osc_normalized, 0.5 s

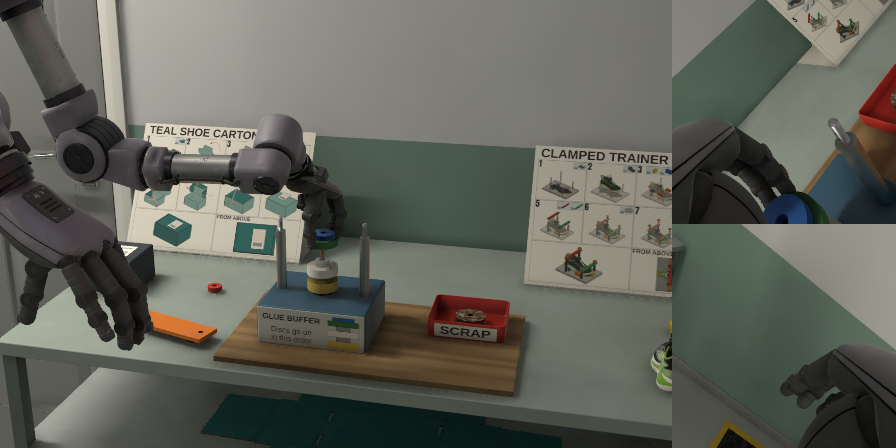R 487 -386 390, 0 0 -100, 100 0 0, 96, tips 15 -12 123, 26 105 124, 5 106 125, -16 106 122, -40 102 103. L 509 407 194, 0 0 -100, -35 -94 0, 47, tips 15 -15 124, 23 -77 125, 5 -77 125, -12 -43 56, -28 -40 51. Base. Camera 918 -1102 763, -23 91 -33, 97 25 0

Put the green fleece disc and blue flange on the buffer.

[0.000, 0.000, 0.000, 0.000, 0.000, 0.000, -1.00, 0.000, 0.000, 0.000, 0.000, 0.000, 0.000, 0.000, 0.000, 0.000, 0.000, 0.000, 0.000, 0.000, 0.000, 0.000, -0.001, 0.000, -0.024, 0.000, 0.000, 0.000, 0.33, 0.000, 0.000, 0.000, 0.000, 0.000, 0.000, 0.000, 0.000, 0.000, 0.000, 0.000, 0.000, 0.000, 0.000, 0.000, 0.000, 0.000, 0.000]
